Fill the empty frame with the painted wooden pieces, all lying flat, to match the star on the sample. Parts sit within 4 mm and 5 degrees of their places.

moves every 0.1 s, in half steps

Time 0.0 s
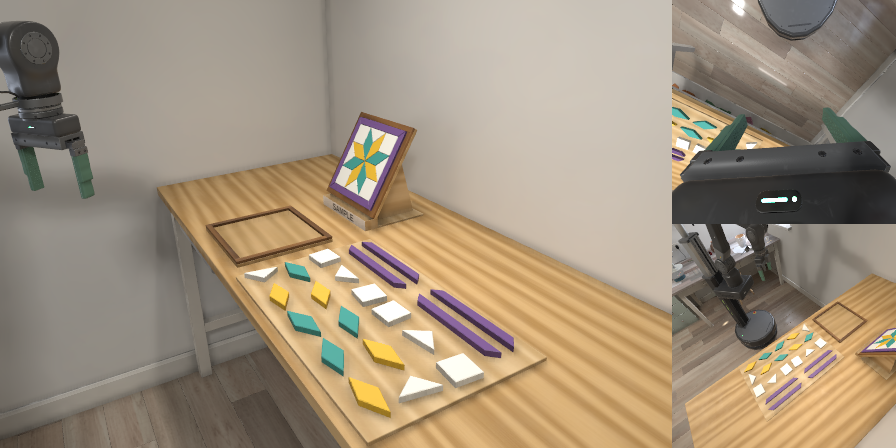C523 R381569460500600500409500540110e323468402

R499498498
B502498500
B509494500
B518489500
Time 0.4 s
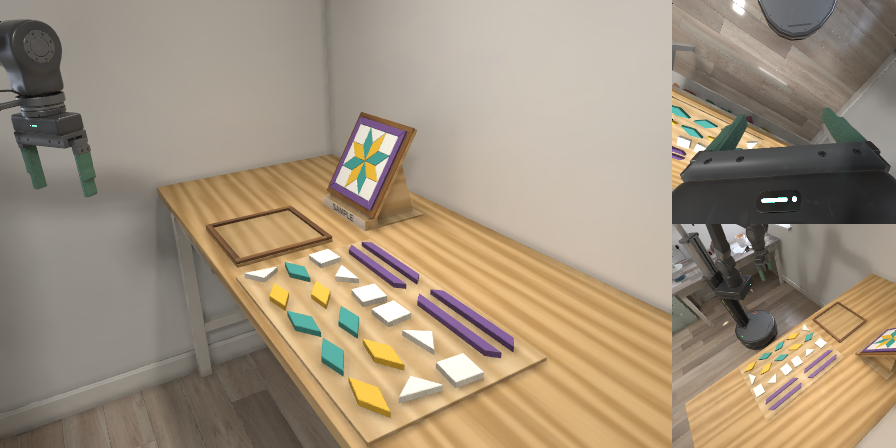C523 R383569461500600500409500540110e325468403

B526483500
B533477500
B540473500
B546469500
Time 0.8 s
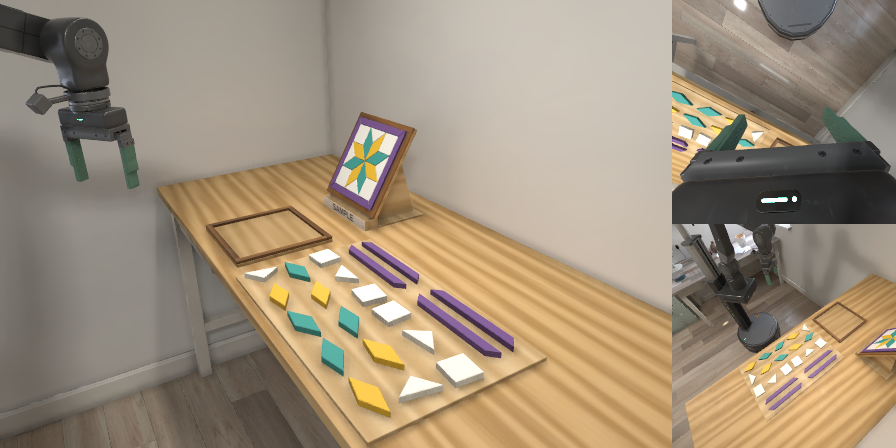C523 R399569472500600500409500540110e339468412

B551466500
B554465500
B555464500
B555463500
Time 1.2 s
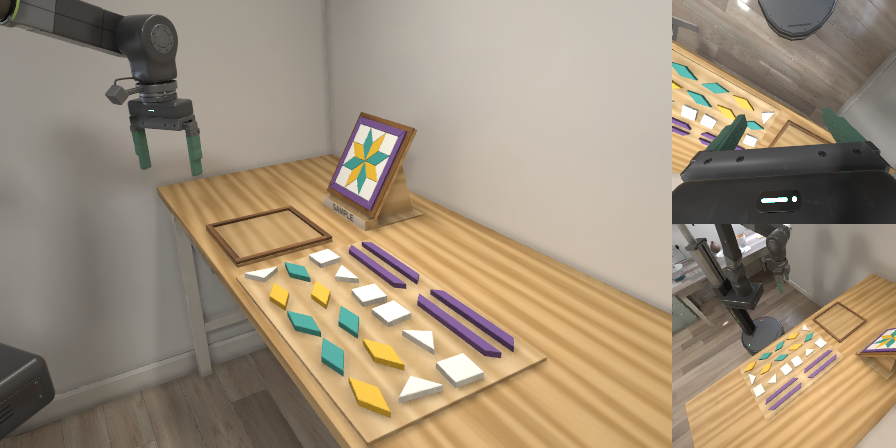C523 R423569487500600500409500540110e362468427

R499500498 B554463500
B552465500
B549468500
B543472500
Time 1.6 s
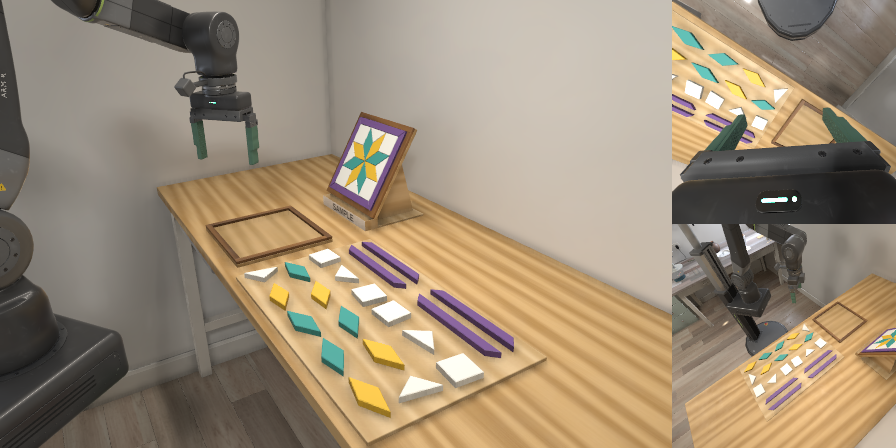C523 R446570502500600500409500540110e386468442

B537476500
B529480500
B522485500
B513491500
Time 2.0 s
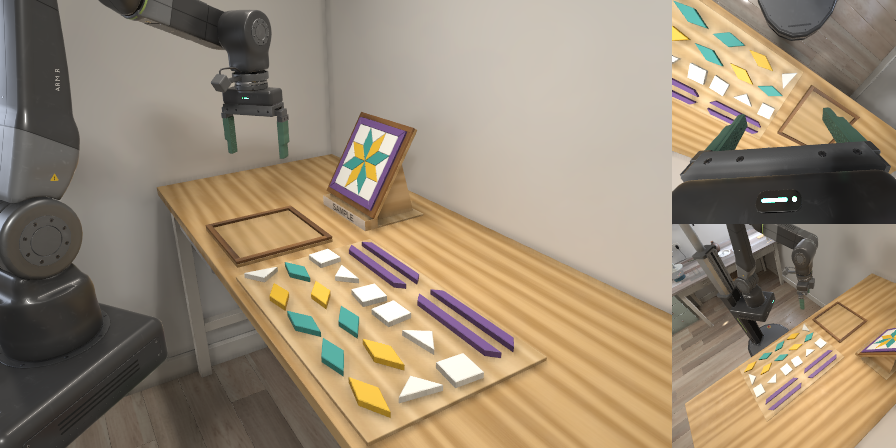C523 R458570509500600500409500540110e399468450

hold
hold
hold
hold
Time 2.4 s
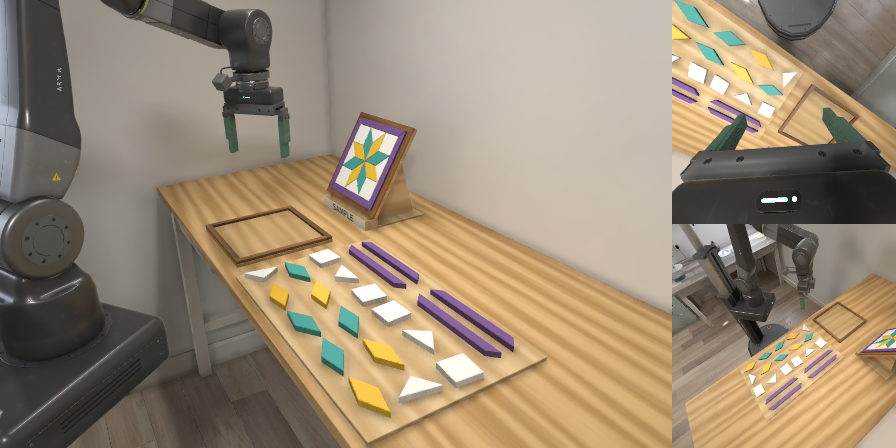C523 R458569509500600500409500540110e400468451

hold
hold
hold
R515508489500494500460
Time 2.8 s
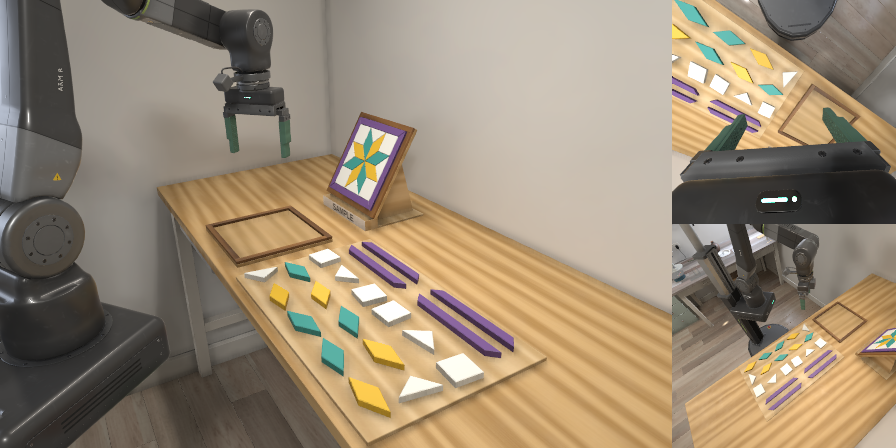C523 R458570509500600500408500540110e400468451

R532518479500488500460
R552528467500482500460
R568534458500478500500
R579542452500476500460
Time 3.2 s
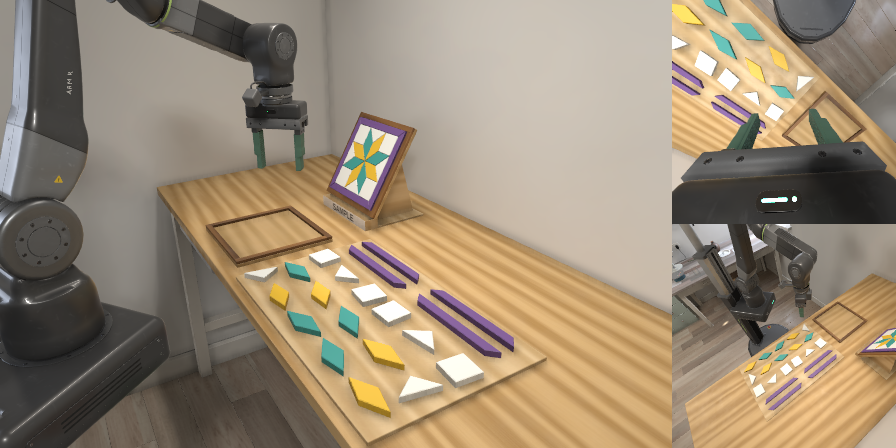C523 R469575503499600500404499528071e407470453

R584548449500476497465
R587554446500476497500
R587558446499476498500
R587562446500476500500
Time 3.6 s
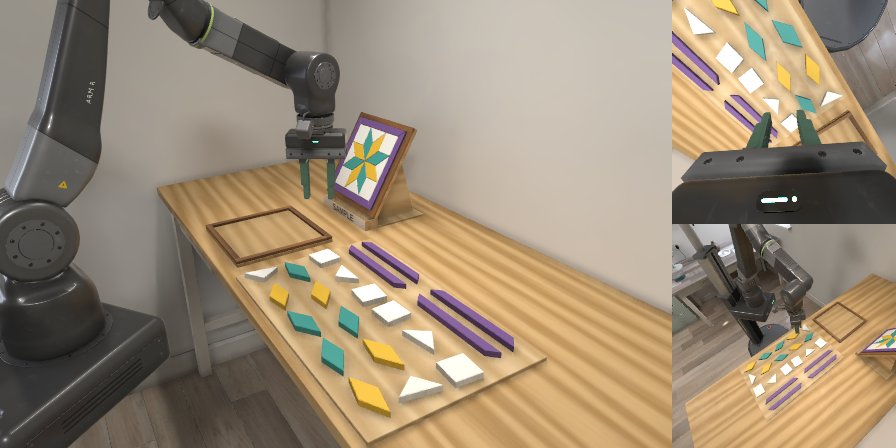C523 R490589490499600500400499508036e421475457

R587566446500476500500
R587566446500476497500
R587566446500476497500
R587566446500476497500
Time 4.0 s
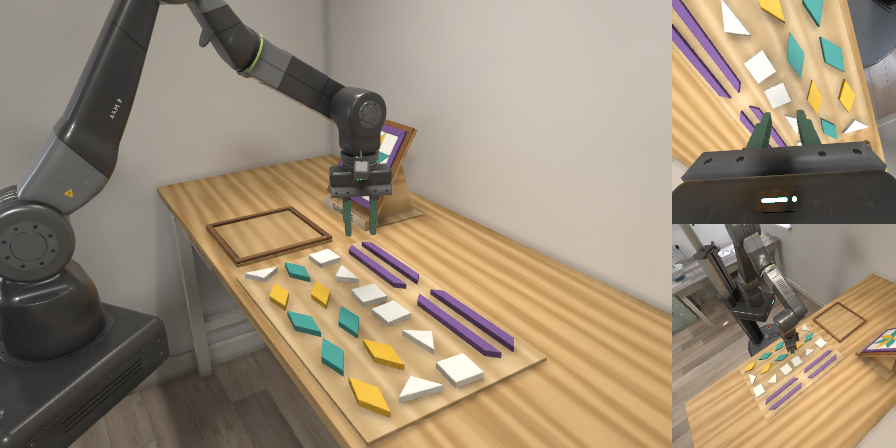C523 R510604479499600500401499489036e439485458

R587566446499476498500
R586564448499476498500
R586560448500476497500
R586554448500476497500
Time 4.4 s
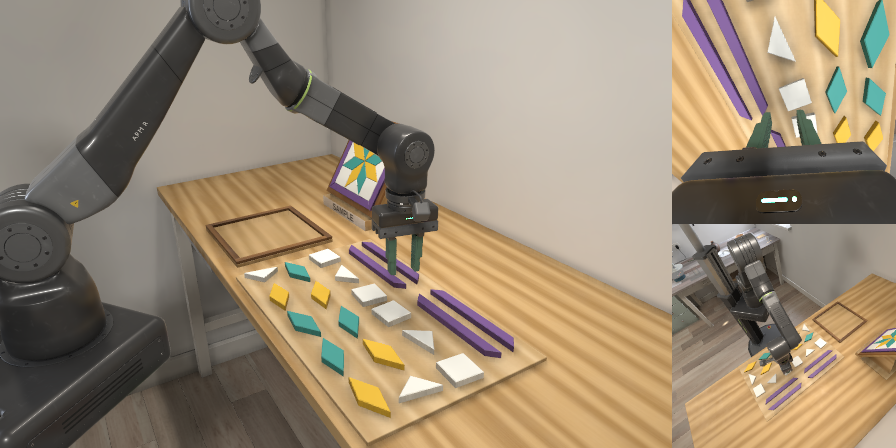C523 R530618467500600500404500471036e457499456

R584550449499476498500
R576544455499476498500
R565536460500476497500
R546526471500482497500
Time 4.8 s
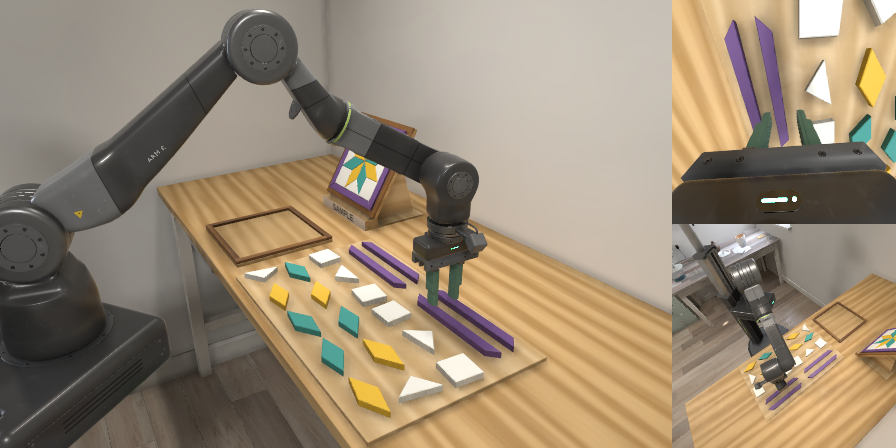C523 R546628457500600500411500454036e470513452

R527520483500488500500
R511516492500494500500
R502514496
R497508500
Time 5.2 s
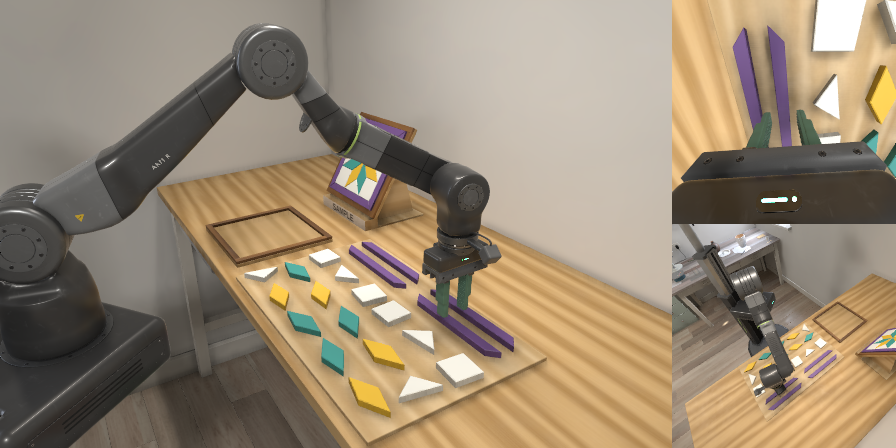C523 R548632456500600500413500451036e474518451

R497504500
hold
hold
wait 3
R494496499
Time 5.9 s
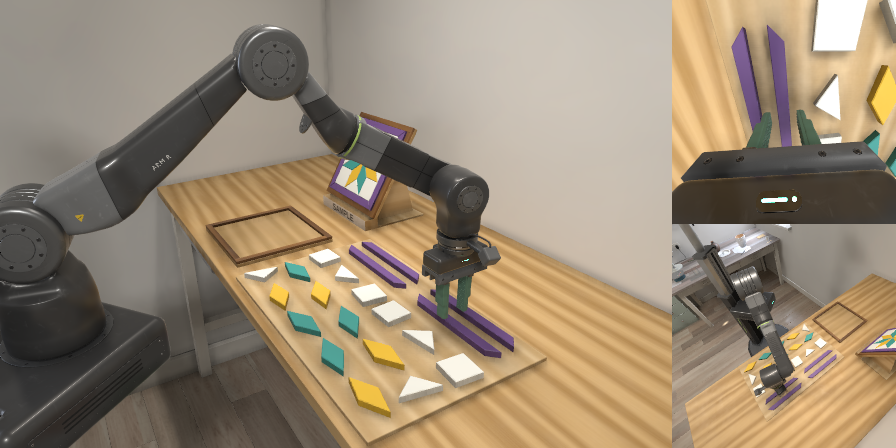C523 R548632456500600500413500451036e474518451

hold
hold
hold
R499502496
R501510494
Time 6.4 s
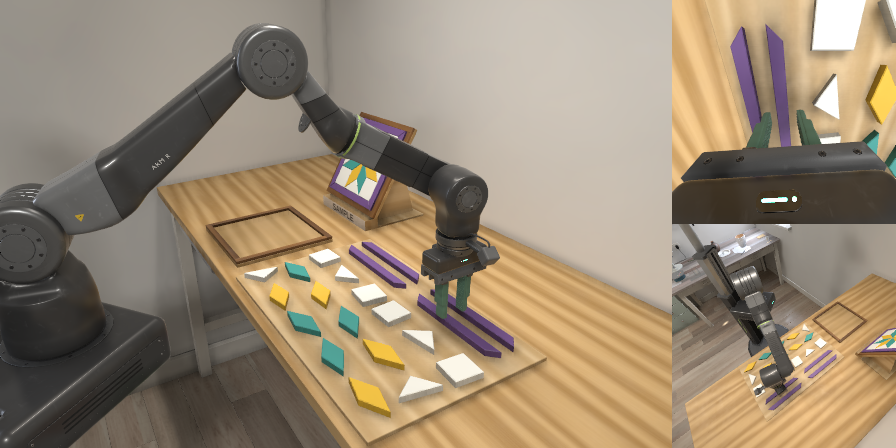C523 R548632456500600500413500451036e474518451

R501518494
R499522498
R497518500
R497510500500500500464
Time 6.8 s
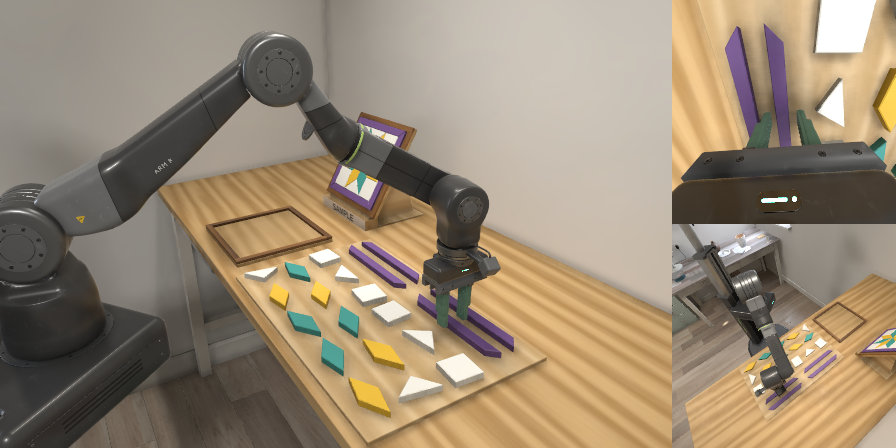C523 R548637455500600500413500451036e475521451

hold
hold
hold
hold
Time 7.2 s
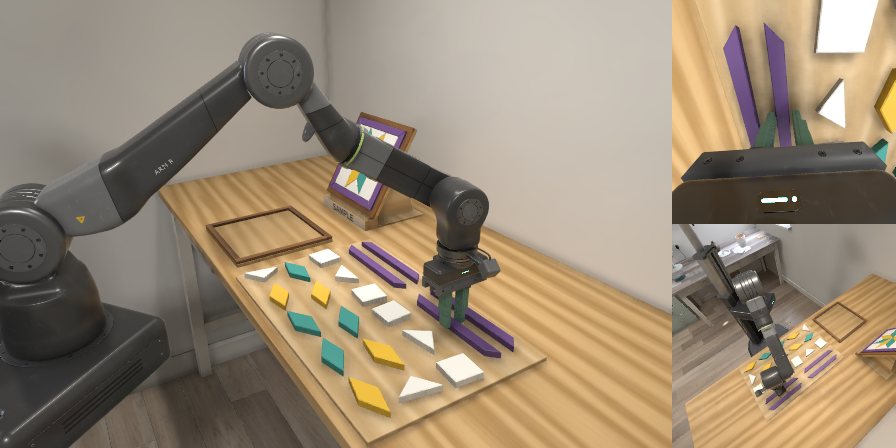C523 R548637455500600500413500451019e476521451

hold
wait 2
R497480500
R496462501
R483456515500508500500
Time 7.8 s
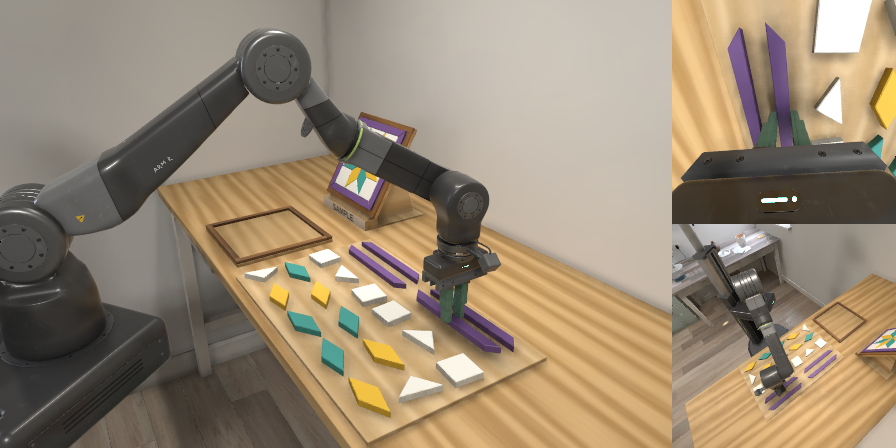C523 R548633455500600500413500451018e474518451

R466464532500520500500
R447470553499530498500
R431474568500536500500
R419480579500540500500
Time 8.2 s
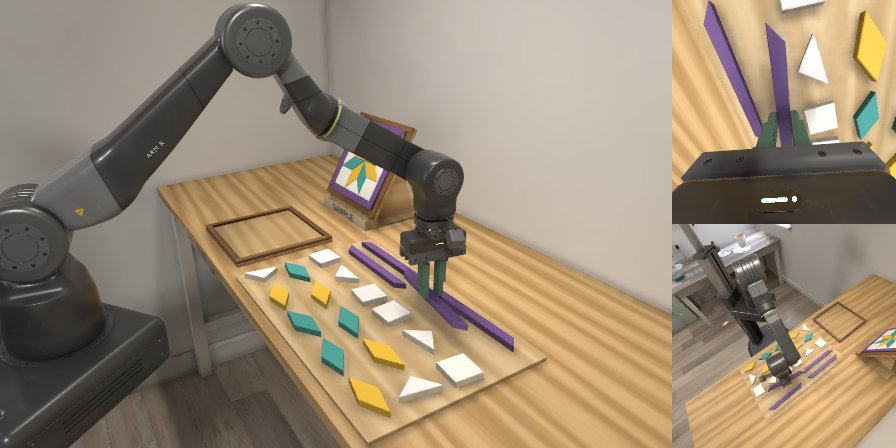C523 R538627466500600500405500470018e466509457

R414486585500542500500
R410492587501542502500
R410494587501540502500
R410496588500540500500
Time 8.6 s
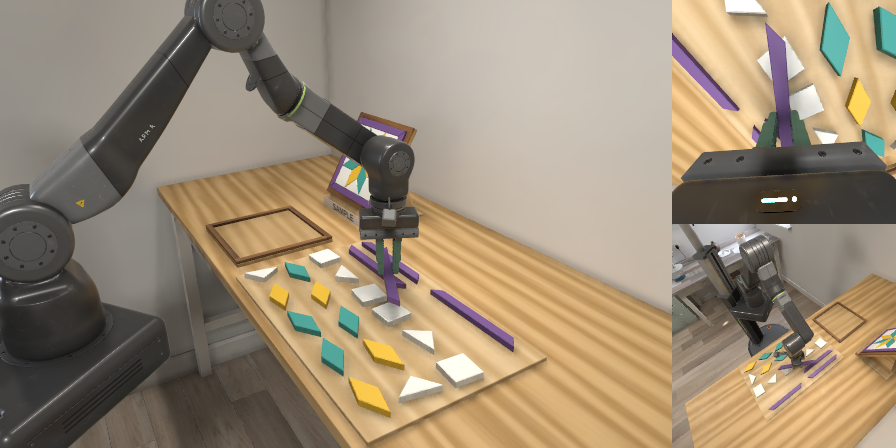C523 R519625485500600500400500501018e455502467

R410498588500540500500
R412498586501542502500
R412498586503542500500
R410498588502540499500
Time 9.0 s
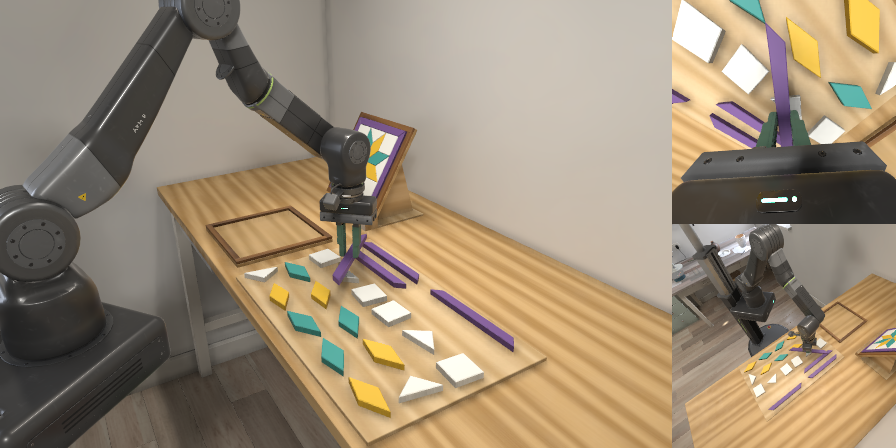C523 R500625505500600500405500532018e443498478

R412498589500540500500
R410498588501542502500
R412500586501542502500
R412502586501540502500
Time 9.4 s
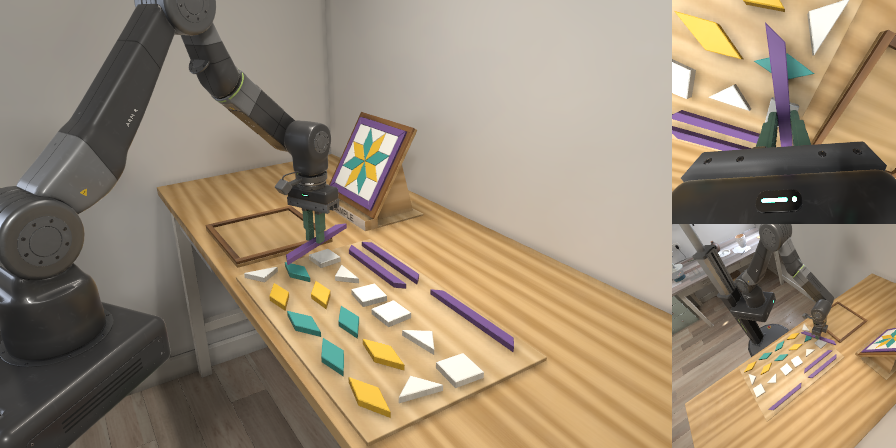C523 R481625525500600500420500560018e431497488

R412506586500540500500
R420510578500542500500
R434514565503540500500
R454516546503532500500
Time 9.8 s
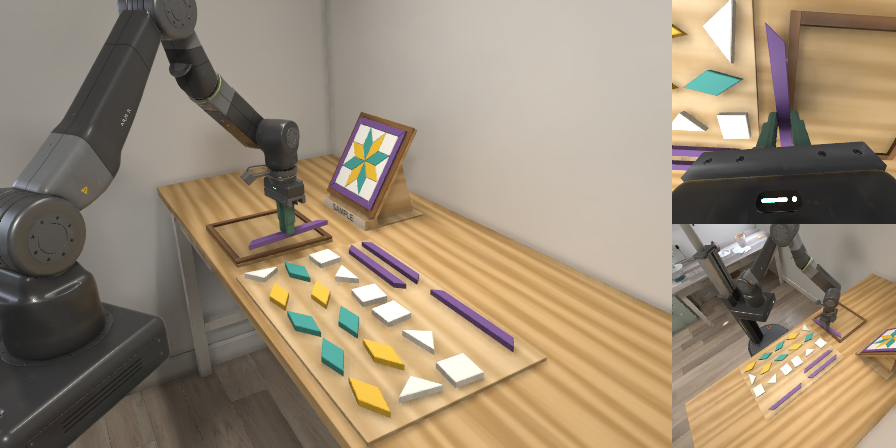C523 R464628542500600500442500582018e421500497

R471518528501522502500
R487518512
R496514501500502500500
R499508498
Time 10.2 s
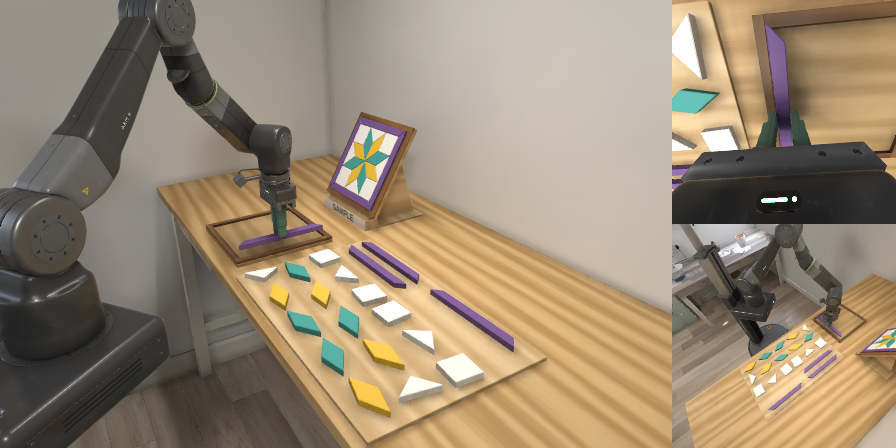C523 R460632546500600500450500587018e420503501

R499504498
hold
hold
hold
R499500498
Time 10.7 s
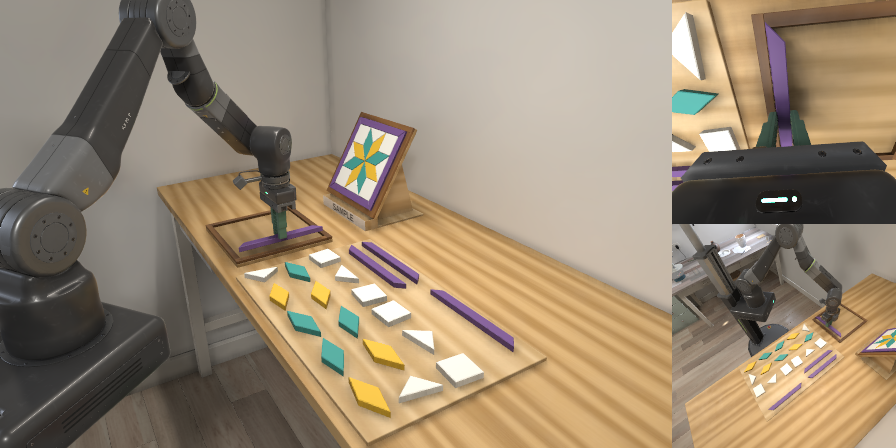C523 R460632546500600500450500587018e420503501

hold
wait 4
R502498499
hold
hold
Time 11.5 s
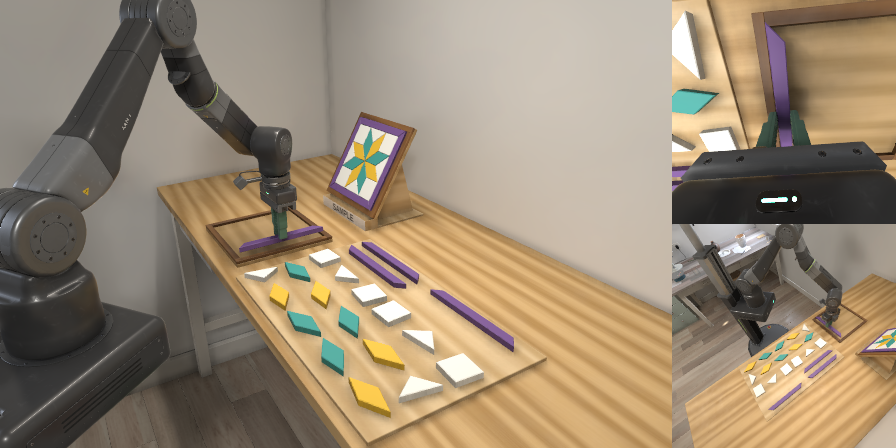C523 R460633546500600500450500587018e420503501

hold
R500500497
R502504496502502499500
R502506496
R500508497
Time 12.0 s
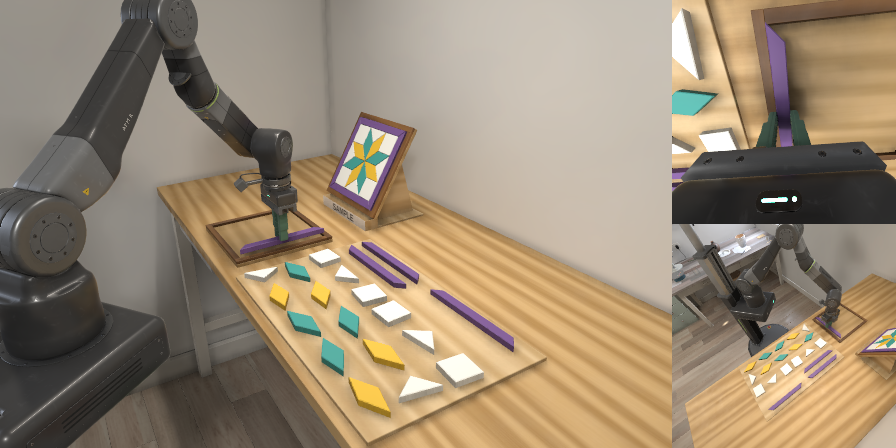C523 R461634546500600500451500587018e421504501

R499510498
R499510498
R499508496
R501508494
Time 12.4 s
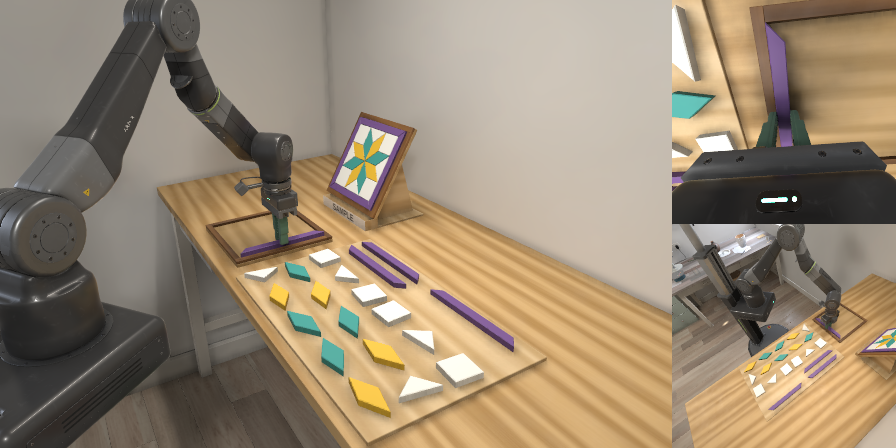C523 R461636545500600500451500587018e421505502

R501506494
R500504497
R500502497
hold
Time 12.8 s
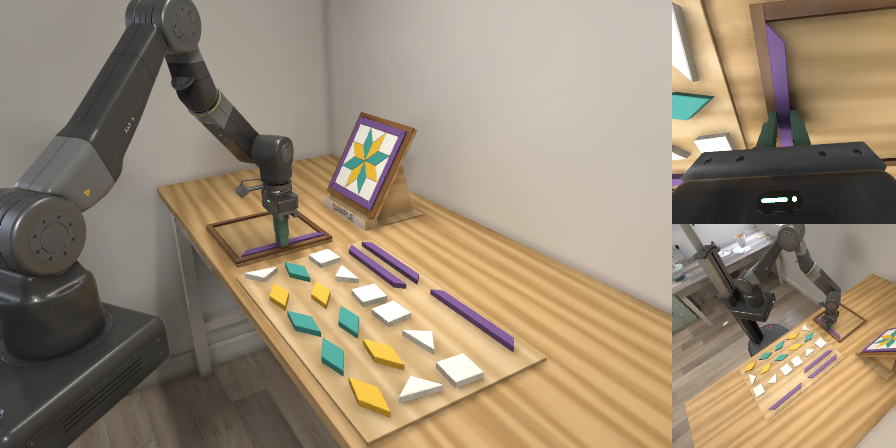C523 R461637545500600501451499587018e422506502

hold
R499500496500500500510
R499500496500500500509
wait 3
R500498500
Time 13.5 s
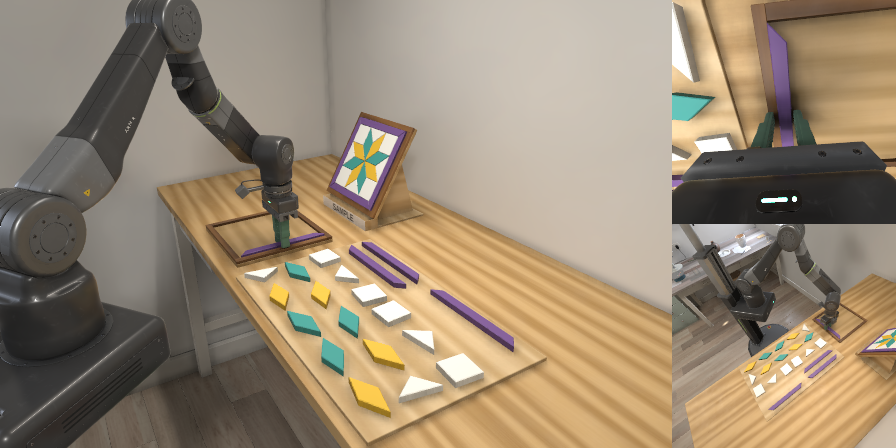C523 R461637545500600501451500587027e422506502

hold
hold
R499482498
R502466496500498500508
R515460484500490500500
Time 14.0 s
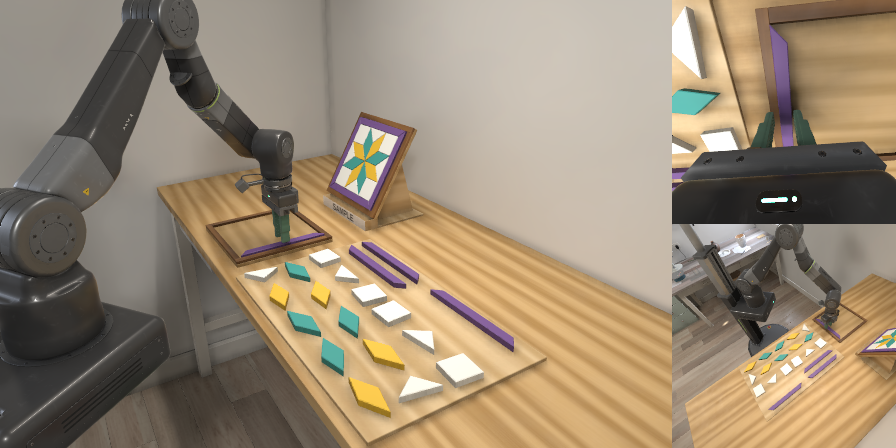C523 R462633545500600501450500586027e421504501

R532462469500482500500
R555464450500470500500
R575466436500462500500
R588472424499460498500
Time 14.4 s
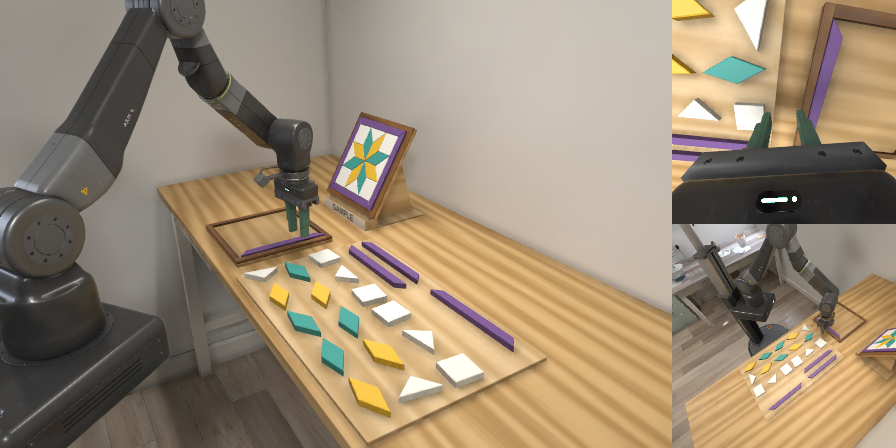C523 R475625533500600501431499572035e427499493

R594478419499460498500
R596484418500458500500
R596492418500458500500
R593498417499460498500
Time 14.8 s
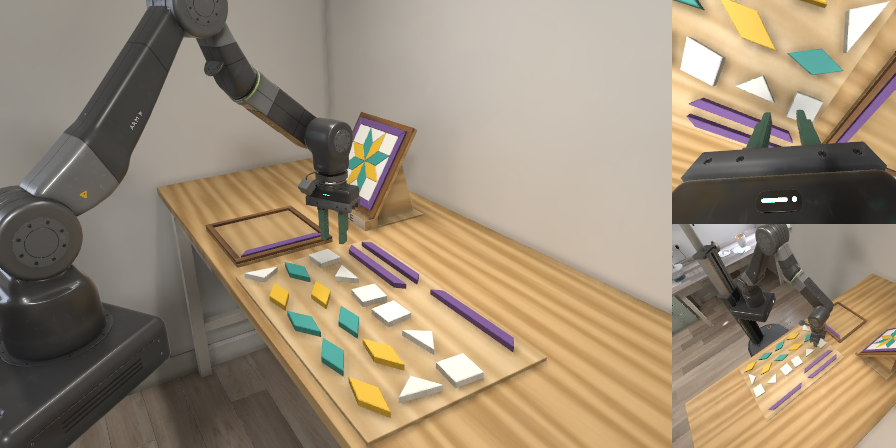C523 R497623515500600501412499547035e439498483

R593498417499460498500
R593498417499458498500
R596498418499458498500
R596498418499460498500
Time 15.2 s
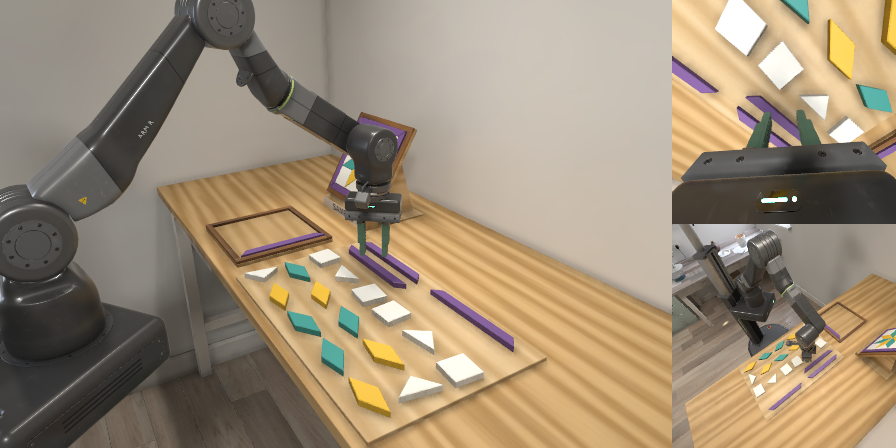C523 R518623497500600500402500517035e451502473

R594498419499460498500
R593500417500458500500
R593502417500458500500
R593506417499460498500
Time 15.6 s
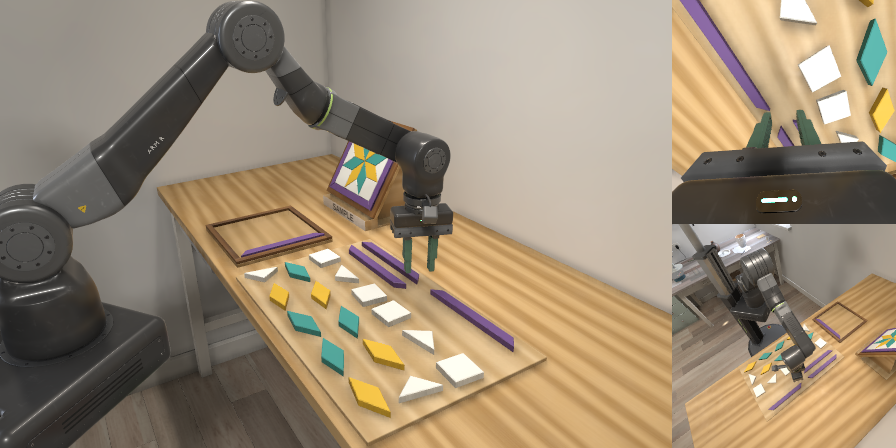C523 R539624478499600500401499486035e464510464

R592512419499460498500
R583518427500458497500
R570524439500460497500
R548526457499468498500
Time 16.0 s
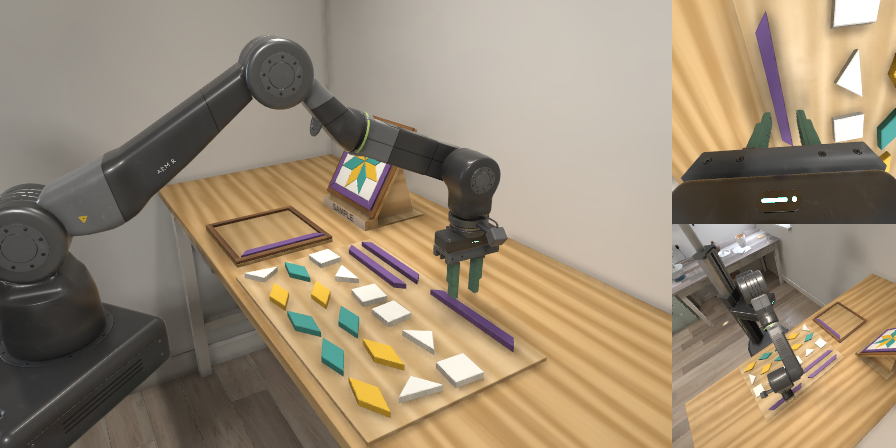C523 R556628464500600500410500457035e475522456

R530526473500478500500
R512522486
R501516494
R497508500
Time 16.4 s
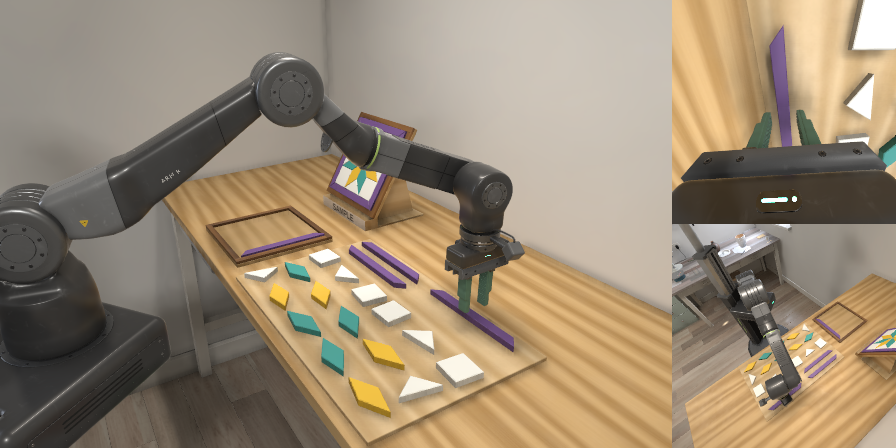C523 R559633461500600500413500451035e479528454

R497504500
hold
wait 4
R496498501
hold
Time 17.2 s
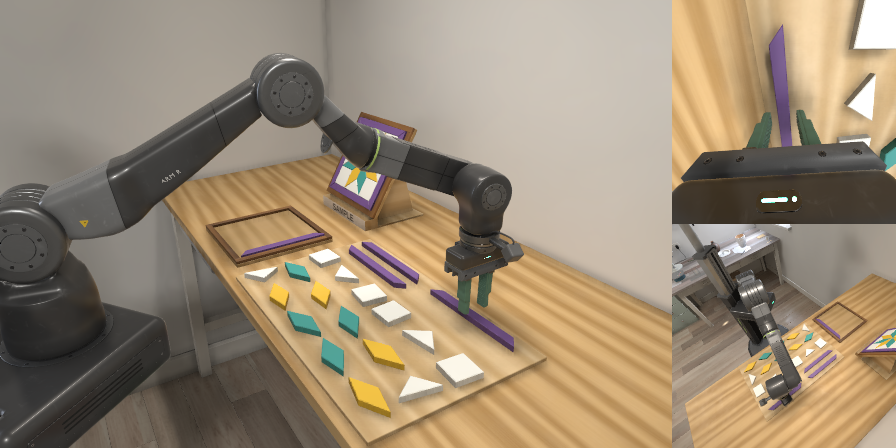C523 R559634461500600500413500451035e479529454

hold
hold
R497510500500498500500
R497520502
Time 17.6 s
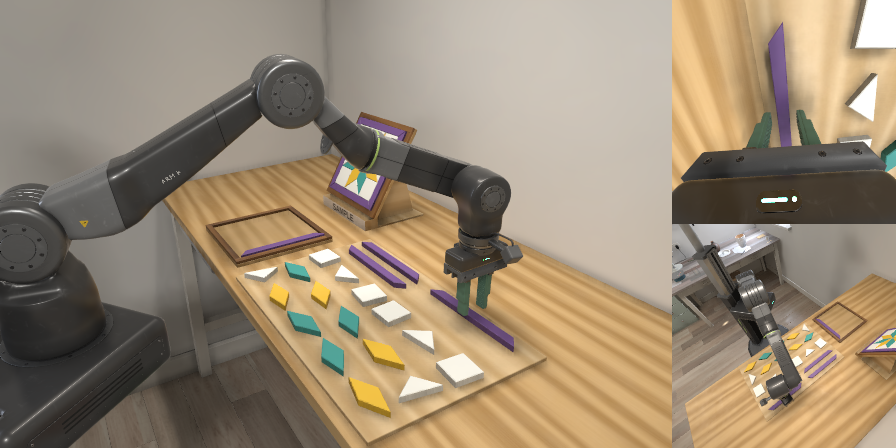C523 R559635461500600500413500451035e479529454

R497518502
R497508500500500497465
hold
R499500498500500500500
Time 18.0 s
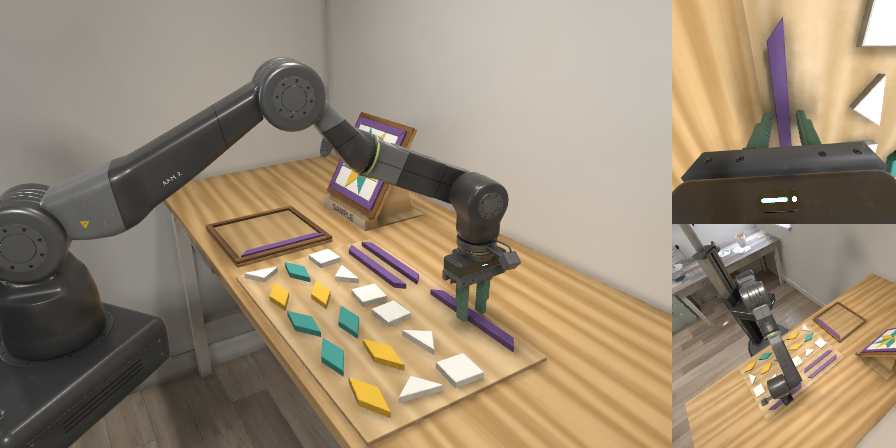C523 R559638462501600500413501451035e479530455

hold
R497498500
hold
hold
hold
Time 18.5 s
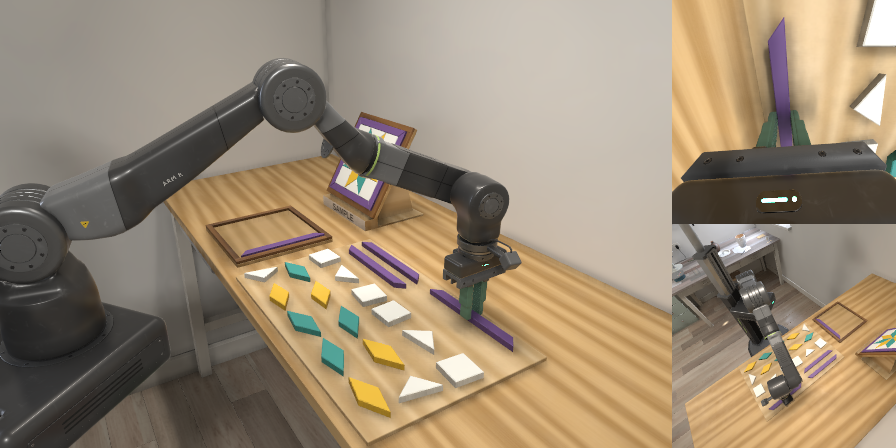C523 R559638462500600500413500451018e479531455

R499478498
R496458501
R480454510
R460464524
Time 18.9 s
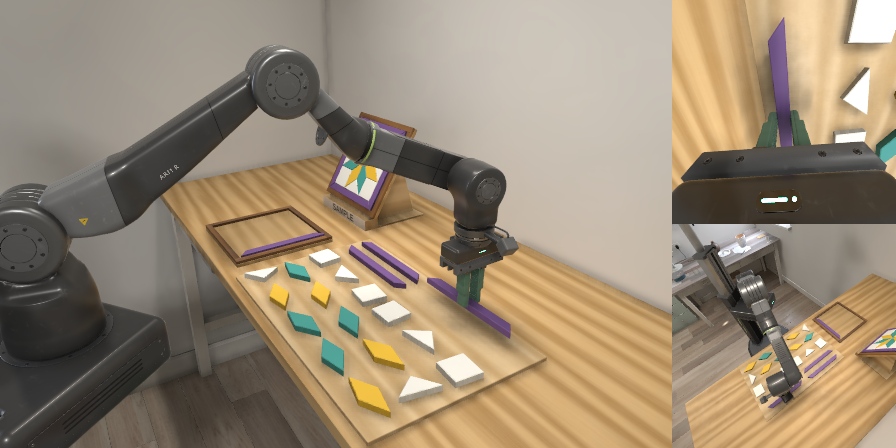C523 R556630463500600500413500451018e477526455

R439470542
R420474553
R409478561
R402484566
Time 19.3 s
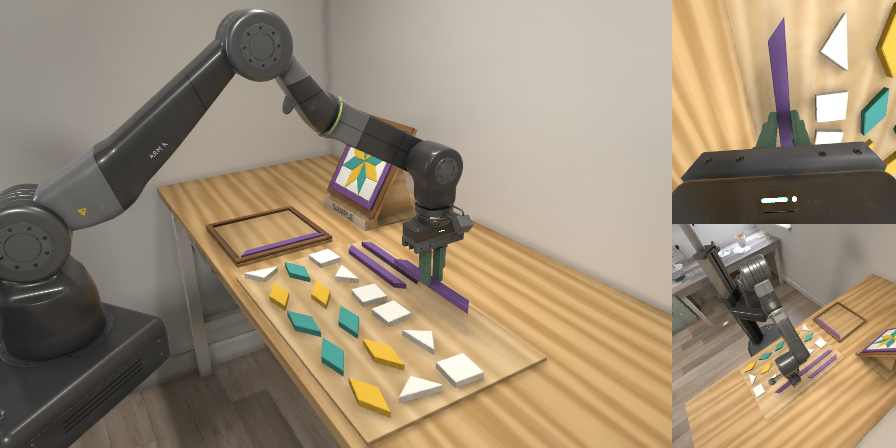C523 R539626476501600500413501451018e467513461

R399492569
R399496569
R398498567
R398498567
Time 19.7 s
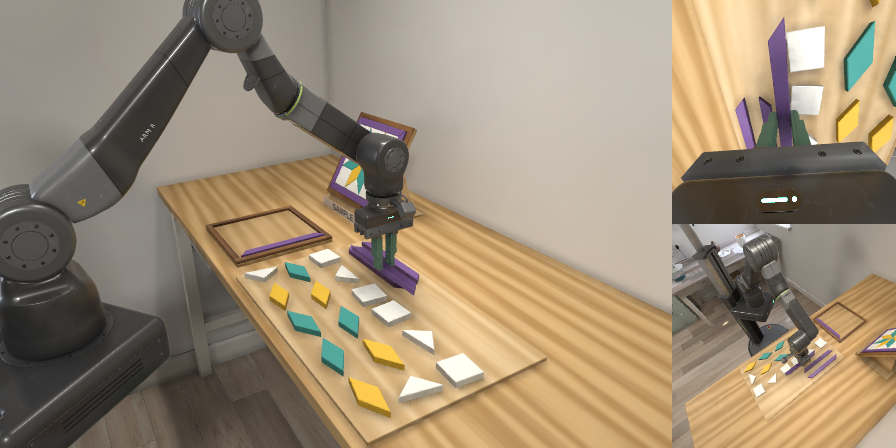C523 R517625491501600500413500451018e455503469

R399498569
R399498569
R399498569
R401498567
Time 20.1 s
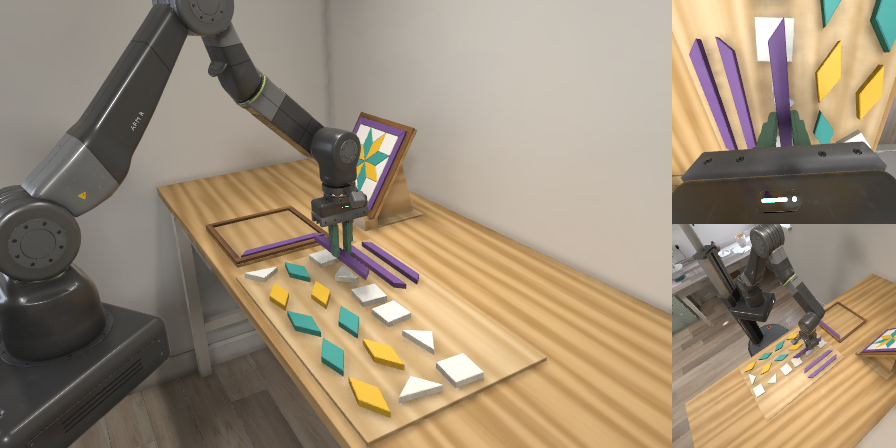C523 R495625507501600500413500451018e442497478

R399498569
R399498569
R398498567
R399498566
